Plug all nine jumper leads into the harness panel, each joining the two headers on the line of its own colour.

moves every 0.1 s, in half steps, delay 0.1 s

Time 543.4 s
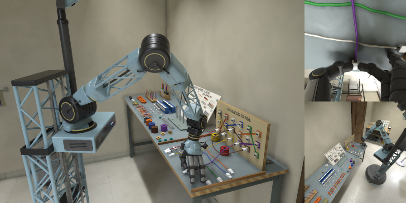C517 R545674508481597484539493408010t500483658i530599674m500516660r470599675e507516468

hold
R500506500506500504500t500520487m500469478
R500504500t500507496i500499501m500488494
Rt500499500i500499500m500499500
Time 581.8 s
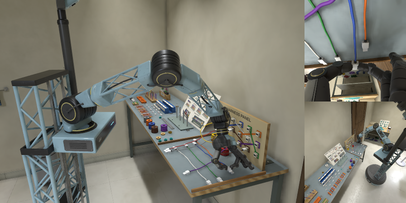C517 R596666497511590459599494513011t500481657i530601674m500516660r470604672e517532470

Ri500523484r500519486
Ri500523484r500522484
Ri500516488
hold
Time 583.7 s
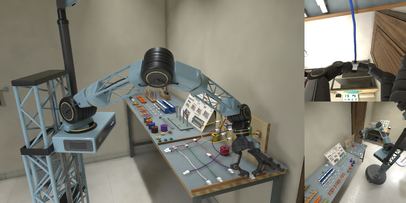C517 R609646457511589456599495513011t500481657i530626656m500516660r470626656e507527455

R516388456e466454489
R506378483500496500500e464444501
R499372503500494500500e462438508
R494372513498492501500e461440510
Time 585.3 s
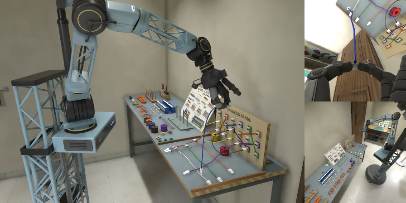C517 R578575485543588480550495587011t500481657i530626656m500516660r470626656e448477453

R419480569503458501500e425490477
R417484576501458502500e435500469
R421492580501460504500e453510464
R431500583503462503500
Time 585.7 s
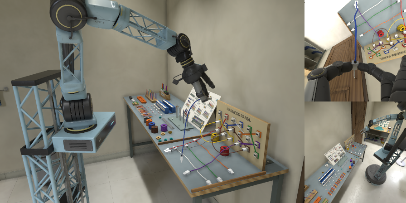C517 R560572501546588493522496598011t500481657i530626656m500516660r470626656e434476449

R441508584503466501500
R447516586503470501500
R451518586501472502500
R453518586501472502500
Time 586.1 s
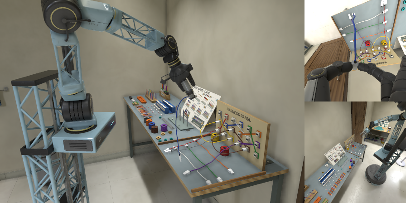C517 R549575519546589504499496600011t500481657i530626656m500516660r470626656e432477446

R452520584503470501500
R450520585503470501500e528518483
R455532581503472501500
R461550579503474501500
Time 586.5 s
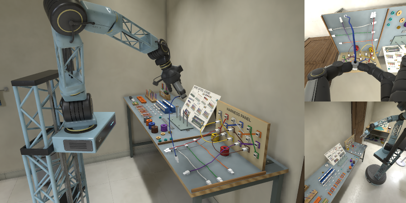C517 R540578535544589513480496598011t500481657i530626656m500516660r470626656e435479445

R483562564501480502500
R520556544
R551552528e560490552
R563542526e563496549
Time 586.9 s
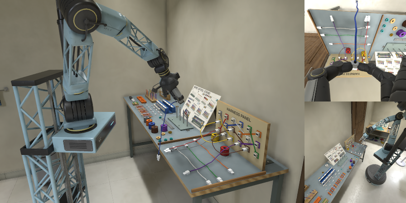C517 R541592548542589518470495595011t500481657i530626656m500516660r470626656e449477454

R568526528e570508538
R573516530
R576514534
R581516540
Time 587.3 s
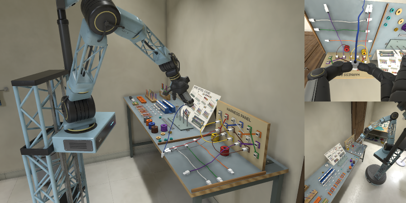C517 R556596554542589518469495595011t500481657i530626656m500516660r470626656e465481461

R585518545e587540527
R588526546
R586538549
R585552552
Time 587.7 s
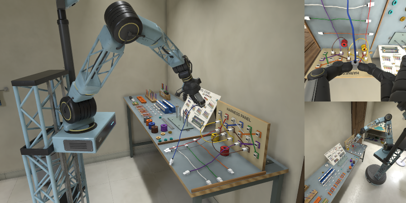C517 R574602564541589518469495595011t500481657i530626656m500516660r470626656e484490468

R585568552e596568541
R585580550500498500500
R581586547
R575590542498498501500
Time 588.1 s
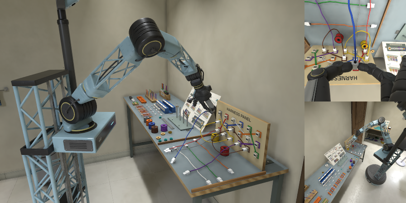C517 R590616574540590518469495595011t500481657i530626656m500516660r470626656e499502475

R568592534496496501500
R561590526496496501500
R554584518498498501500
R542568514
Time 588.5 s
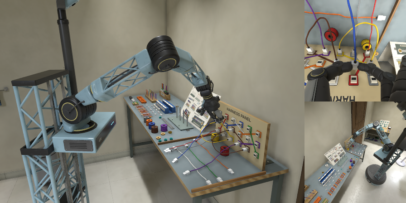C517 R604637582538591517466497594011t500481657i530626656m500516660r470626656e517522487

R529550509499500498500
R518528502
R509512501
R504504499
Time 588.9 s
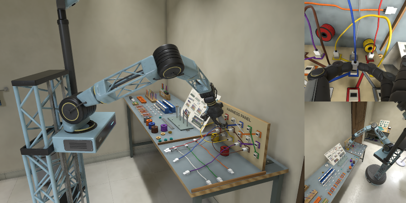C517 R609645583538591517466497594011t500481657i530626656m500516660r470626656e521528490

hold
hold
hold
R503498501
R508498504
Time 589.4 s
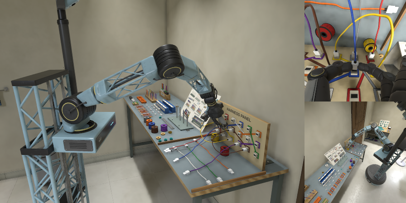C517 R609645583538591517466497594011t500481657i530626656m500516660r470626656e521528490

R510500505
R512502504
R510504503
R509504501
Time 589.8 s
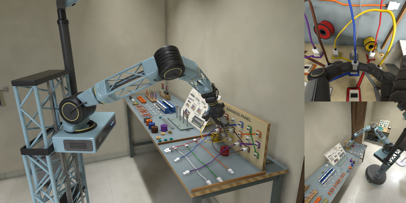C517 R611645584538591517466497594011t500481657i530626656m500516660r470626656e522529491

R509502501
R511502502499498498500
R514502503499496498500
R517502505500494500500
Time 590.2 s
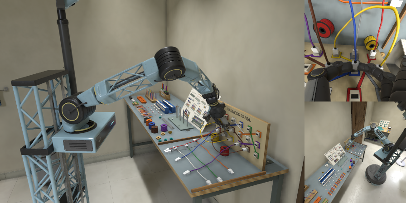C517 R613645584539591517465498594011t500481656i530626656m500516660r470626656e523530492

R519500506
R519502506
hold
R512504504
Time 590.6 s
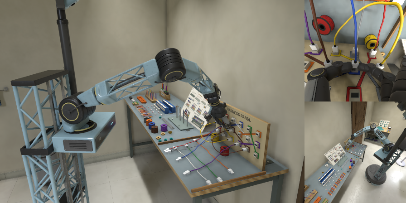C517 R614645585538591518463498593011t500481656i530626656m500516659r470626656e523532492

hold
Rr500502498
Rt500508497m500485493r500504496
R510502503t500503499m500495498r500500499
R507500502t500499500m500499500r500498502
R504502500m500501500r500498502
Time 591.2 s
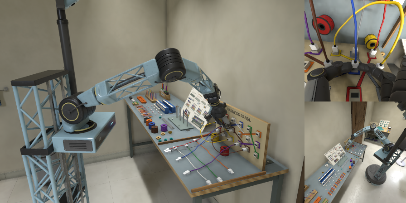C517 R615645585538591518463498593012t500480656i530626656m500516660r470628654e523532492

R497502499t500499500e502506495
R485504495500502500500t500499500
R474508493500504500500t500497500m500502499
R467508491500504500500t500497500
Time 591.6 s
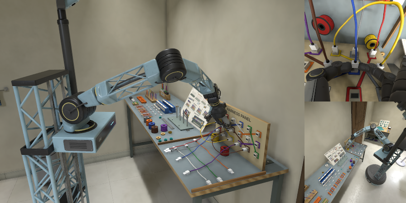C517 R613646584538591517464497593016t500479656i530626656m500518660r470627655e523530491

R469504492500504500500t500497500
R481502494t500499500m500502500
Rt500500501i500499501m500502501r500499501
hold
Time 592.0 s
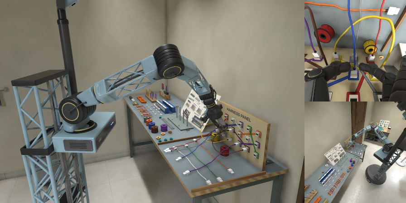C517 R608647583539590517466498594021t500476656i530626656m500520659r470627655e521527491

Rr500499501
Rt500500501r500499501
hold
Rt500504501m500497500
Rt500505501m500495500
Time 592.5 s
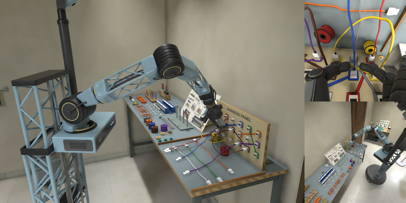C517 R608647583539591517466498594020t500477658i530625656m500520660r470625657e521527491

Rm500495500
Rt500504500m500495500
Rt500504500m500495500
Rt500504500m500495500
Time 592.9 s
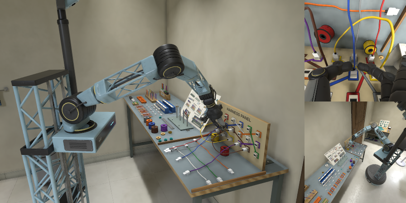C517 R608647583539591517466498594010t500481658i530625656m500515660r470625657e521527491

R502500499t500504500m500495500
R504500500t500504499m500495500
R508500504t500505499m500495500
R513498506m500495500
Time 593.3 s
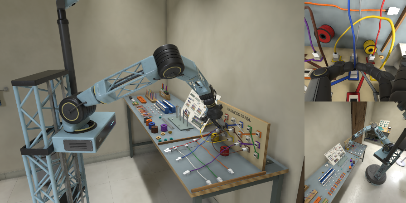C517 R608647583539591517466498594002t500485658i530625656m500510660r470625657e521528491

R517498506t500500499m500499499
R522498507t500510494i500497502m500484490r500497502
R524500508t500519487i500494505m500471477r500494505
R525498510t500525482i500493506m500463468r500493506
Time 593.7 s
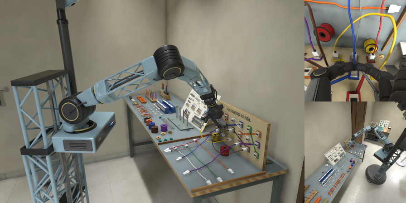C517 R610647584539591516466498594000t500486656i530622659m500508659r470622659e522529492

R525498510t500524483i500492506r500492506
R525494510t500523485i500492506m500464471r500492506e510520503
Ri500492506r500492506
Ri500492505r500492505
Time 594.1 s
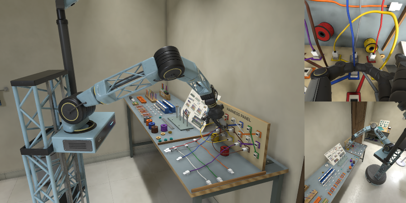C517 R610647584539591516467497594000t500487655i530614665m500508658r470614666e522530492

Ri500492505r500492505
Ri500492505r500492505
R527494509499498503500i500492505r500492505
Ri500492505r500492504
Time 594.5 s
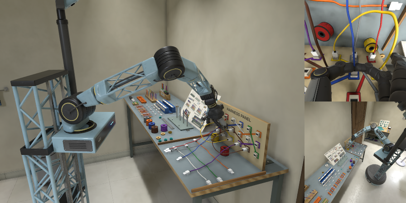C517 R610647584539590516467497594000t500487655i530604672m500508658r470604672e522530492

hold
R521496509t500520487i500499500m500468475r500501500
R510498505t500508495i500512493m500485489r500510494
R504498500t500493502i500520487m500506500r500513492
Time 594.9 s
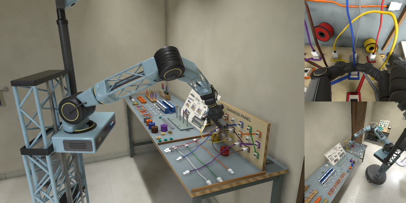C517 R610647584539591516467497594000t500487655i530599675m500508658r470600674e522530492

R500498500t500488503m500515502r500516489
R492488496t500487503i500513490m500516502r500516489
R480474492t500489503i500510492m500512502r500513490
R470458477500508500500t500496501m500504501
